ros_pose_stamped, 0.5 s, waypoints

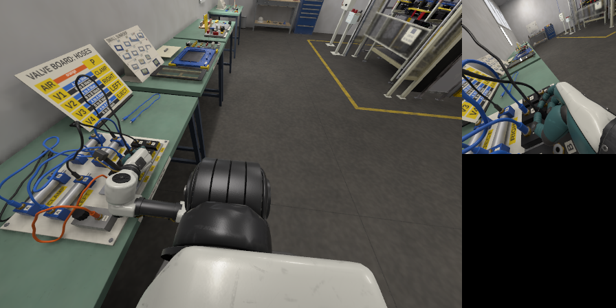R 433 -460 81, 75 -47 -46, -52 -85 0, 1, tips 18 34 106, 19 57 108, 7 45 62, -10 43 56, -22 42 51. Base. Head -85 49. Camera 17 -82 577, 3 -65 -76, -100 -9 4
pose: {position: {x: 0.4329, y: -0.4603, z: 0.0813}, orientation: {x: 0.823, y: -0.232, z: 0.499, w: 0.143}}
gripper: {position: 0.0014}
thumb: {thumb_x: 0.0184, thumb_y: 0.0344, thumb_z: 0.1061}
index: {index_x: 0.0190, index_y: 0.0567, index_z: 0.1081}
middle: {middle_x: 0.0068, middle_y: 0.0449, middle_z: 0.0624}
ring: {ring_x: -0.0100, ring_y: 0.0434, ring_z: 0.0560}
little: {little_x: -0.0218, little_y: 0.0423, little_z: 0.0509}
base: {forward: 0.0000, left: 0.0000, turn_left: 0.000}
head: {pan: -1.482, tilt: 0.853}

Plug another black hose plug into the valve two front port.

pose: {position: {x: 0.4258, y: -0.4543, z: 0.0799}, orientation: {x: 0.824, y: -0.233, z: 0.496, w: 0.142}}
gripper: {position: 0.0000}
thumb: {thumb_x: 0.0201, thumb_y: 0.0550, thumb_z: 0.0941}
index: {index_x: 0.0232, index_y: 0.0356, index_z: 0.0919}
middle: {middle_x: 0.0068, middle_y: 0.0448, middle_z: 0.0624}
ring: {ring_x: -0.0104, ring_y: 0.0428, ring_z: 0.0556}
little: {little_x: -0.0214, little_y: 0.0422, little_z: 0.0510}
base: {forward: 0.0000, left: 0.0002, turn_left: 0.000}
